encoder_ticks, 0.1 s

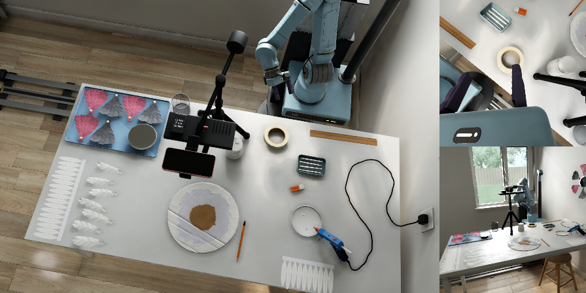R joints -19 -18 -77 140 28 63 20, 281 -171 224, 67 43 -60, 70 -65 31, 72. Torso joints 384. Base. Camera 1150 -319 1617, -40 -3 -92, -18 98 4
1830,1841,1175,3638,2370,2769,2270,72,384,0,0,2048

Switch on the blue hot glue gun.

1827,1845,1176,3636,2364,2767,2267,72,384,0,0,2048
